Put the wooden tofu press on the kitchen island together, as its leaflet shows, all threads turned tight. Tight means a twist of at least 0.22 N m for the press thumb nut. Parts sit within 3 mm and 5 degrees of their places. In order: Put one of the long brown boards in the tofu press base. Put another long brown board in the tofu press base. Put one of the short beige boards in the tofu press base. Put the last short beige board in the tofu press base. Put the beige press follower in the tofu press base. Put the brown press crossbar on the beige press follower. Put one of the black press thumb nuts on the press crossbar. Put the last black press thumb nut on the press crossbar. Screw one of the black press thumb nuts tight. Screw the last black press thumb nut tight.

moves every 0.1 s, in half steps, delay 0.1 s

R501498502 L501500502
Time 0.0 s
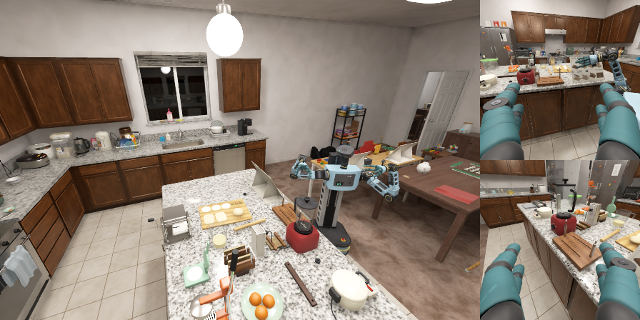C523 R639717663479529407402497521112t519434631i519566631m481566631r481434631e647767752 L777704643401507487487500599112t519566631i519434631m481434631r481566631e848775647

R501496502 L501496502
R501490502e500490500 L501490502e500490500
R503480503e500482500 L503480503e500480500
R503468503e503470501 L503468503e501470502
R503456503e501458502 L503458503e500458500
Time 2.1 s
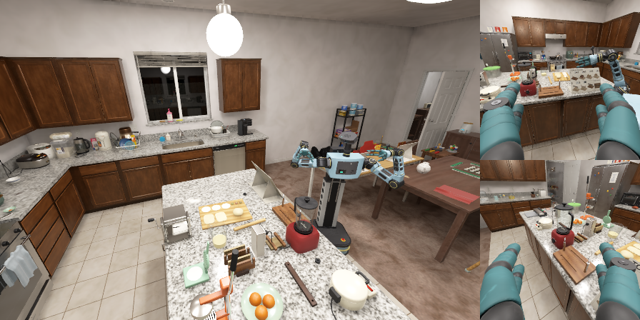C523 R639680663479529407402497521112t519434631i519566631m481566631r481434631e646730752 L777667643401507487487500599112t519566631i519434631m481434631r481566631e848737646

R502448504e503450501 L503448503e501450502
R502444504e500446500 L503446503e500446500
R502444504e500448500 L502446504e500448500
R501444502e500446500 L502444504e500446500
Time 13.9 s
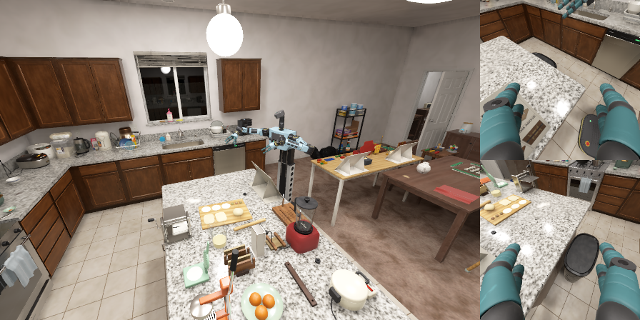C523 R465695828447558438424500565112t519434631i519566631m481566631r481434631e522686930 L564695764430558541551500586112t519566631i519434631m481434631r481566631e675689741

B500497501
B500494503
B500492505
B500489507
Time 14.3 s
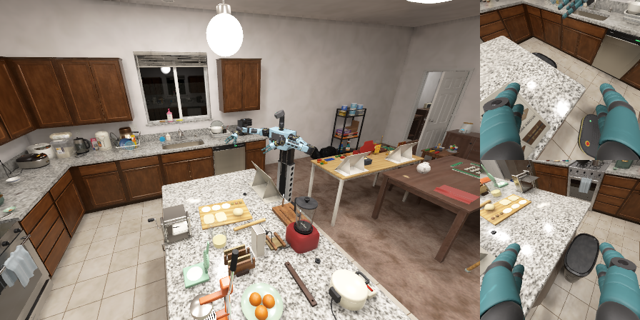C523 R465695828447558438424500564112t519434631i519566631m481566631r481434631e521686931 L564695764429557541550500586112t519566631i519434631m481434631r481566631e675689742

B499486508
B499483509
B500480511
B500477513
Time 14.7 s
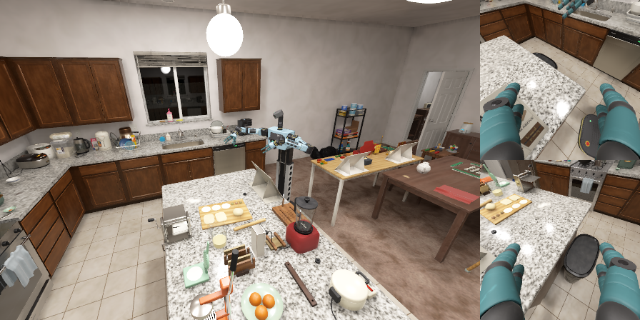C523 R462695829449558436422500563112t519434631i519566631m481566631r481434631e516686933 L563695767428558540548500588112t519566631i519434631m481434631r481566631e674689747

B500474514
B499472515
B499470517
B500467519
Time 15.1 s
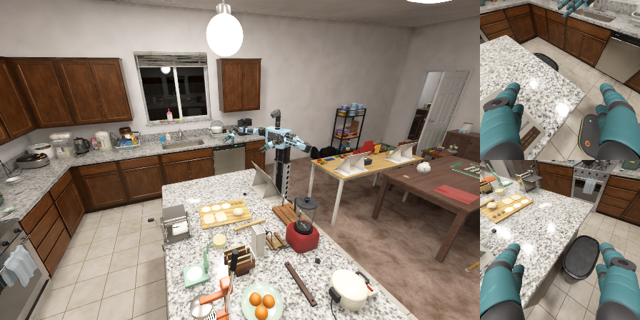C523 R457695830451558434420500559112t519434631i519566631m481566631r481434631e506686936 L560695773427558537545500589112t519566631i519434631m481434631r481566631e672689758

B500464520
B499461522
B499459523
B500457524
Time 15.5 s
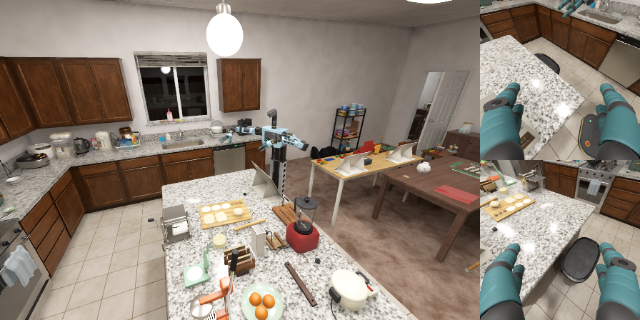C523 R449695831455558432416500554112t519434631i519566631m481566631r481434631e492686940 L556695780425557532539500592112t519566631i519434631m481434631r481566631e668689772

B500455525
B500452527
B500450528
B500448529
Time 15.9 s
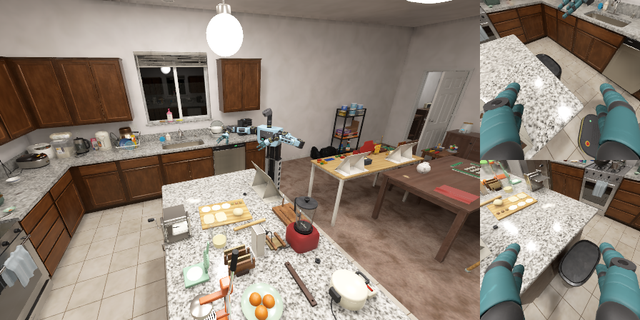C523 R440695832461558428412500548112t519434631i519566631m481566631r481434631e474686944 L550695789422557526532500595112t519566631i519434631m481434631r481566631e663689790

B500447530
B500445531
B500443532
B500441533
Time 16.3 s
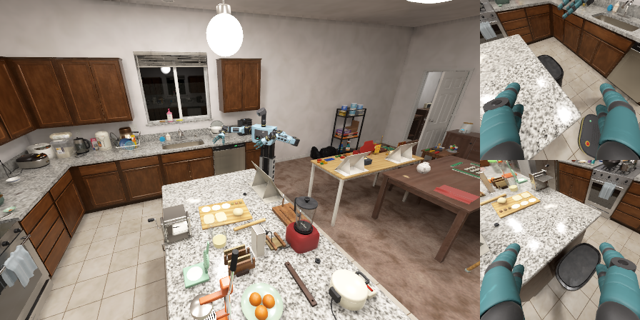C523 R427695832468558425408500539112t519434631i519566631m481566631r481434631e447686947 L541695801420558518522500598112t519566631i519434631m481434631r481566631e652689816

B500439534
B500437535
B500436536
B500436536
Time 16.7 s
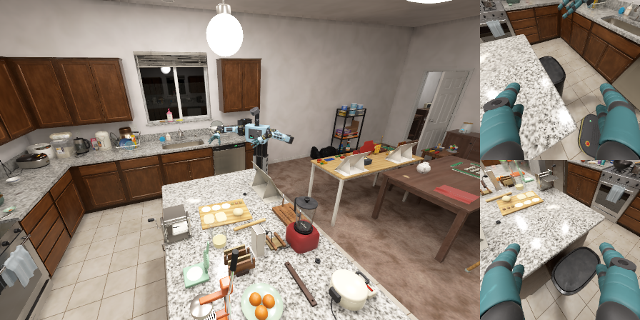C523 R416695831475558422405500530112t519434631i519566631m481566631r481434631e428686948 L532695810419557511513500599112t519566631i519434631m481434631r481566631e642689832

B500434537
B500433537
B500432538
B501431538
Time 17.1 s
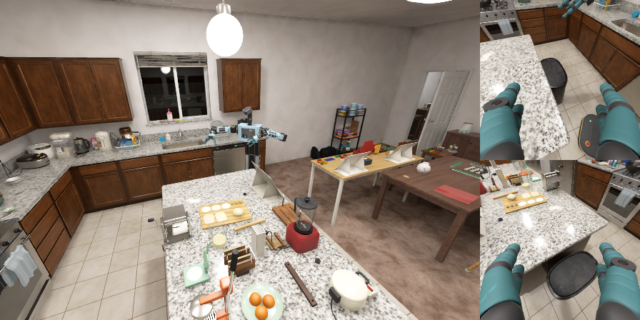C523 R402695829484558420402500519112t519434631i519566631m481566631r481434631e401686946 L519695821418557502502500600112t519566631i519434631m481434631r481566631e627689855

B501430539
B500430539
B500430540
B501430540
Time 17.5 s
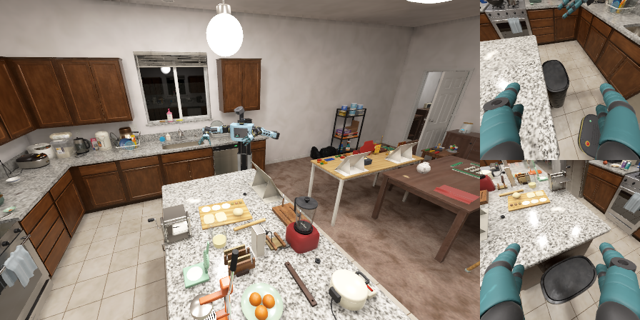C523 R387695824494558419400500508112t519434631i519566631m481566631r481434631e373686940 L505695830419558492490500600112t519566631i519434631m481434631r481566631e608689877

B501429540
B500429540
B500429540
B501429540
